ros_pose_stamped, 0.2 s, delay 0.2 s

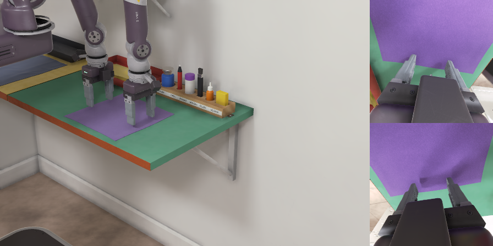R 340 -304 29, 0 0 -100, 100 -3 0, 70. L 344 -107 28, 0 0 -100, -100 2 0, 70. Base. Camera -727 -1430 767, 67 59 -44, 66 -75 0
right_pose: {position: {x: 0.3405, y: -0.3042, z: 0.0285}, orientation: {x: -0.717, y: -0.697, z: -0.001, w: 0.002}}
right_gripper: {position: 0.0699}
left_pose: {position: {x: 0.3444, y: -0.1066, z: 0.0275}, orientation: {x: 0.699, y: -0.715, z: -0.002, w: 0.002}}
left_gripper: {position: 0.0704}
base: {forward: 0.0000, left: 0.0000, turn_left: 0.000}

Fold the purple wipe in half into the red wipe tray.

right_pose: {position: {x: 0.3398, y: -0.3023, z: 0.0084}, orientation: {x: -0.717, y: -0.697, z: -0.001, w: 0.002}}
left_pose: {position: {x: 0.3439, y: -0.1077, z: 0.0077}, orientation: {x: 0.699, y: -0.716, z: -0.001, w: 0.002}}
base: {forward: 0.0001, left: 0.0000, turn_left: 0.000}
